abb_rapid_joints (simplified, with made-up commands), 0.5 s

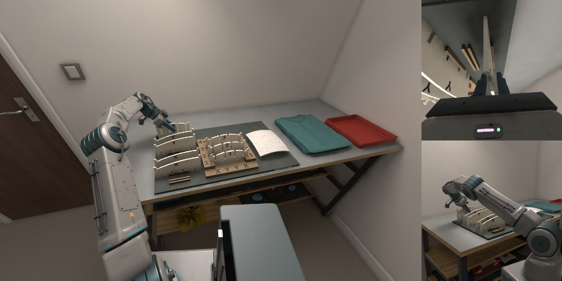R joints 61 60 -39 50 -6 75 88, 94 -686 74, -61 -12 -78, 19 -98 0, 22. Torso joints 430. Base. Head -93 39. Camera -80 64 593, -4 -77 -63, -100 5 0
MoveAbsJ [60.6,59.8,-38.8,50.0,-5.7,74.6,88.5], v10, fine, tool0;
g_MoveTo 21.6;
Set_torso [430.2];
Set_base [0.0,0.0,0.0];
Set_head [-92.6,39.3];

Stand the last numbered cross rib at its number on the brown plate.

MoveAbsJ [60.8,59.5,-38.8,49.5,-5.7,75.2,88.1], v10, fine, tool0;
g_MoveTo 0.0;
